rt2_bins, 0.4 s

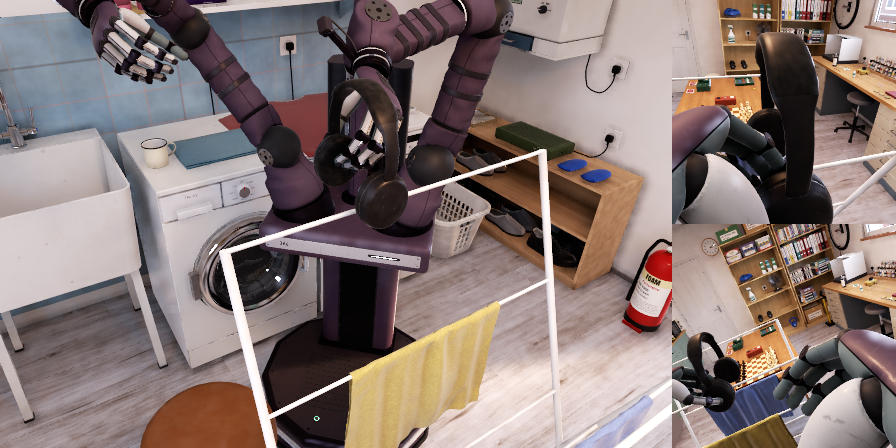R 450 -232 1439, -14 85 -51, 97 22 10, 57, tips 15 6 140, 21 78 140, 4 78 140, -13 79 136, -27 82 121. L 541 67 1338, 54 -36 -76, -68 -72 -14, 28, tips 15 -14 140, 20 -58 141, 4 -57 141, -13 -58 136, -27 -54 121. Camera 1227 218 1667, -82 -18 -54, -22 97 1

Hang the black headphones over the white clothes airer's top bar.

0 128 128 128 128 128 128 126 128 128 128 128 128 128 128 128 128 128 128 128 128 128 128 127 128 68 136 121 129 226 128 128 128 128 128 128 128 128 128 128 128 128 128 128 128
